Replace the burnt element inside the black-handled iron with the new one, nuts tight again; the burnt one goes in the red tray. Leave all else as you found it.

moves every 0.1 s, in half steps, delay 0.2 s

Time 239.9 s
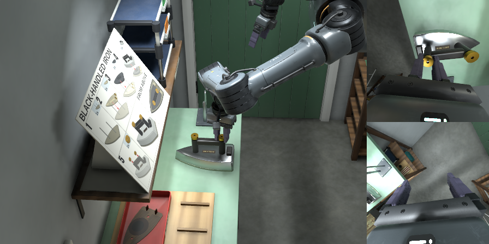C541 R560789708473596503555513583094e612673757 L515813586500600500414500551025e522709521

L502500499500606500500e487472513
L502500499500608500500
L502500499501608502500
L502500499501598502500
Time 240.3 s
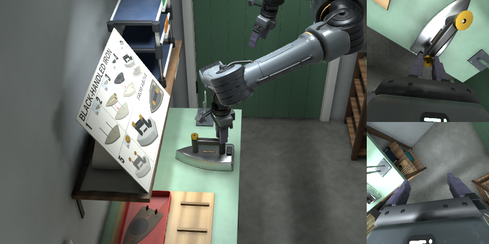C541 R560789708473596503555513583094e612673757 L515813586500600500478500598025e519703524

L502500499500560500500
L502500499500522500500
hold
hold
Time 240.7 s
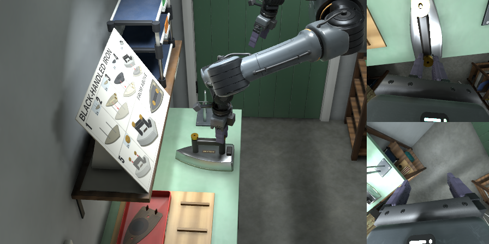C541 R560789708473596503555513583094e612673757 L515813586500600500543500590025e518699527

L502502499500524500500e496492509
L502506499500546500500
L502506499500552500500
L502506499500550500500
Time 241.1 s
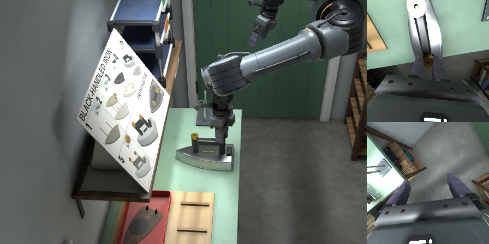C541 R560789708473596503555513583094e612673757 L515813586500600500551500586025e517698527

L502506499500532500500e500506504
hold
L502506499500504500500
hold
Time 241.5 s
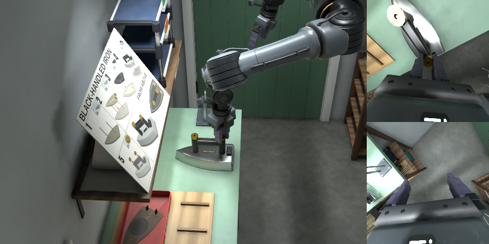C541 R560789708473596503555513583094e612673757 L515813586500600500575500566025e517696529

hold
L491504501
L479504501
L464502504
L457500503
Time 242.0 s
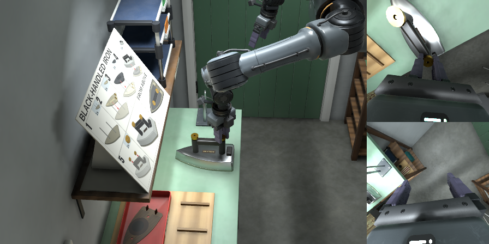C541 R560789708473596503555513583094e612673757 L515813586500600500576500565025e517696528

L463500505
L473500503
L483500503
hold
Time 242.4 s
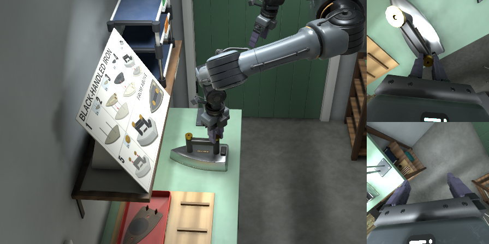C541 R560789708473596503555513583094e612673757 L509813586501600500577499564025e516696530

hold
L494500502501498502517
hold
hold
hold
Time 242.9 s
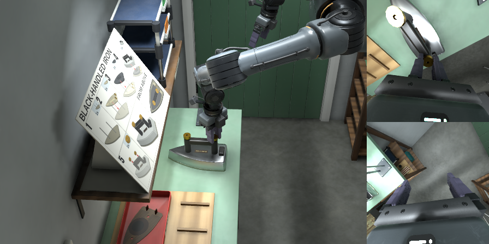C541 R560789708473596503555513583094e612673757 L508813586501600500576499564025e516696530

L498500501500500500500
hold
hold
hold
L500482500
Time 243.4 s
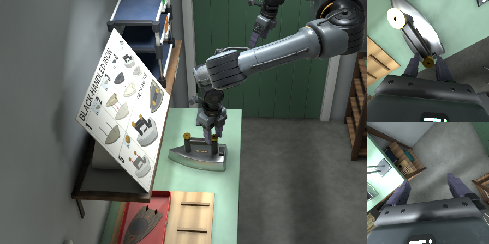C541 R560789708473596503555513583094e612673757 L508813587500600500576499564042e516696530

L501466494499496503528
L507464470502482506500
L517472442504466510500
L521474421507450519500
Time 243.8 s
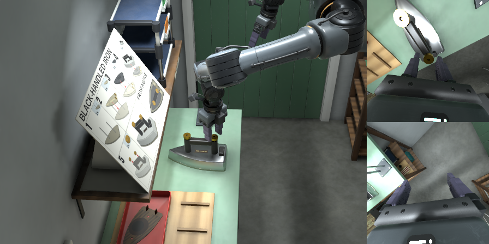C541 R560789708473596503555513583094e612673757 L508808586499600501575501567042e516694529

L520470416511442529500e553486389
L517458430517442534500e569496388
L509448447518448536500e578512391
L505450456517456534500e572508416
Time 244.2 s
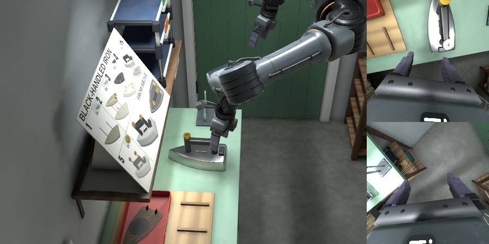C541 R560789708473596503555513583094e612673757 L512802569481598504544505590070e524690508

L504458465514464529500e557502438
L501470476510476520500e543500459
L500482486505486511500
L500492493502494506500
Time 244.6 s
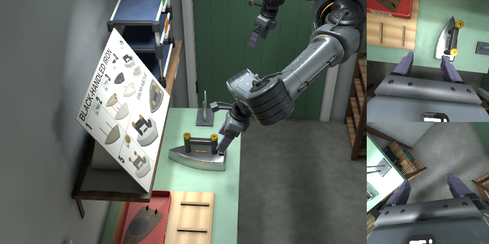C541 R560789708473596503555513583094e612673757 L514791560457590506513500599070e540691489

L499498498
L500500500500500500500
hold
hold
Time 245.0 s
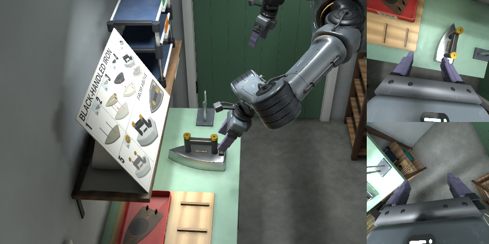C541 R560789708473596503555513583094e612673757 L514789559453588505508499600070e543691486

hold
hold
hold
hold
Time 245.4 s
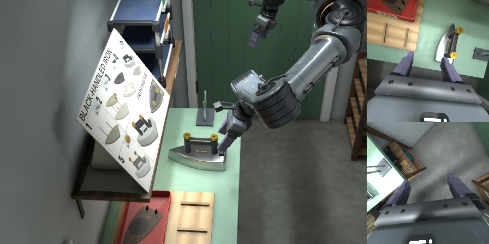C541 R560789708473596503555513583094e612673757 L514789559453588505508499600070e543691486

hold
hold
hold
hold
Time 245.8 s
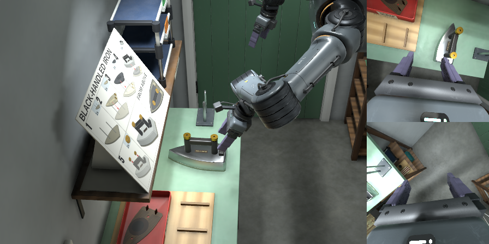C541 R560789708473596503555513583094e612673757 L514789559453588505508499600070e543691486

done
